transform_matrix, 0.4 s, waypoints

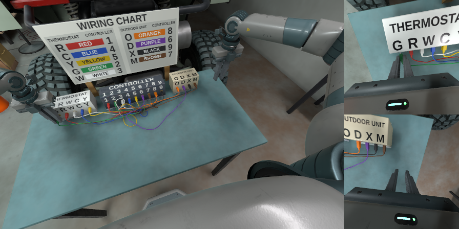R 612 -444 132, 0 0 -100, 0 -100 0, 25. L 663 383 47, 3 0 -100, -1 -100 0, 11. Base. Camera 125 -23 635, 55 -18 -82, -32 -95 0
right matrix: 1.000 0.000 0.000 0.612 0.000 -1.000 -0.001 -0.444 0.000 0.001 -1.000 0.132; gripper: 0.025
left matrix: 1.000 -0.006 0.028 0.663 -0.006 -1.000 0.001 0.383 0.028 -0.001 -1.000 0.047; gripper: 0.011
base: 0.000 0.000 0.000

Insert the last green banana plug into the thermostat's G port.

right matrix: 1.000 0.000 0.000 0.613 0.000 -1.000 0.000 -0.444 0.000 0.000 -1.000 0.131
left matrix: 1.000 -0.001 0.029 0.688 -0.001 -1.000 0.003 0.384 0.029 -0.003 -1.000 0.048; gripper: 0.000
